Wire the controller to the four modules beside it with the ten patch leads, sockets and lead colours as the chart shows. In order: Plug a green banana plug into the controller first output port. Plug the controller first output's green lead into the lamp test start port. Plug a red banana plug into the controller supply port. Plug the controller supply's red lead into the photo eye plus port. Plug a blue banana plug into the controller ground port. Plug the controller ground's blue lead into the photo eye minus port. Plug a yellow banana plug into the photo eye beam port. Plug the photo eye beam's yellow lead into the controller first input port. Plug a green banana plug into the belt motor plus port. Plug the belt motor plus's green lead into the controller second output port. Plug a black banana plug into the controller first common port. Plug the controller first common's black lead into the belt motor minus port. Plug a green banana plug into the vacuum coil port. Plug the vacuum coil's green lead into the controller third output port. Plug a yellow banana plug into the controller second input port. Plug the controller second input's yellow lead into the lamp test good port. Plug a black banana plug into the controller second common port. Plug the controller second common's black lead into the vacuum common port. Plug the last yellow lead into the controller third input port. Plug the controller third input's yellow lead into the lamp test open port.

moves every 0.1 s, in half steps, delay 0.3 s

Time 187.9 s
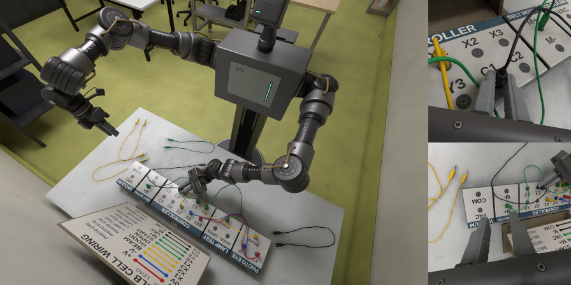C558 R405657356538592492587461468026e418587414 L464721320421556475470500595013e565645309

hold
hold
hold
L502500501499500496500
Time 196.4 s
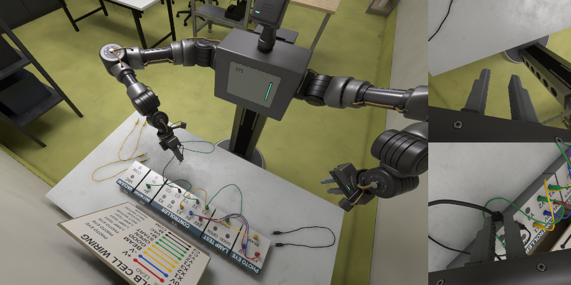C558 R463699350534583457540445427013e401624427 L598656303491596527450472582026e653582325

R455498484508588465500
R457498483504586463500
R457504483503586461500
R457504483499584460500
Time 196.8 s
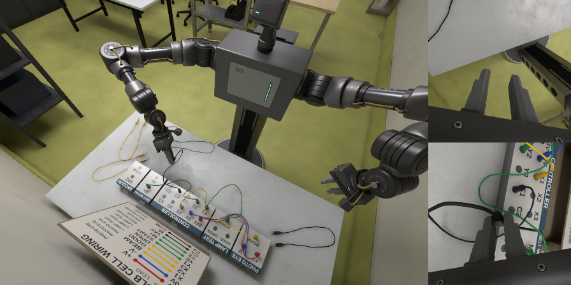C558 R454698346522581446477450416013e400624430 L598656303491596527450472582026e653581324

R459506483496582456500e497514509
R461508484493580455500
R460514486491580454500
R460528486489570458500
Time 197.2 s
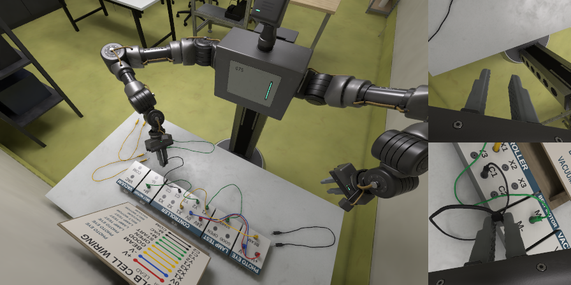C558 R445699343509578438422467447013e400628433 L598656303491596527450472582026e653582324

R462544487489556464500
R470560489493534478500
R483566494496514492500e504540499
R494544498e503524499
